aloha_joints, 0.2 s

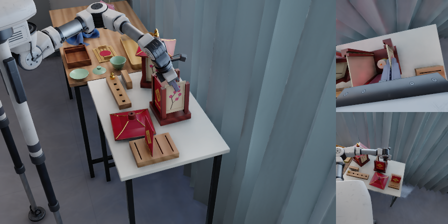R joints -5 98 92 102 106 80 -76, 676 -404 179, 38 -16 -91, -39 -92 0, 2. Torso joints 629. Camera -260 -1274 1090, 55 54 -63, 71 -71 1
[-0.081, 1.713, 1.603, 1.775, 1.852, 1.396, -1.332, 0.02, 0.629]

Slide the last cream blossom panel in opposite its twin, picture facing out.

[-0.078, 1.696, 1.627, 1.777, 1.877, 1.382, -1.341, 0.00, 0.629]
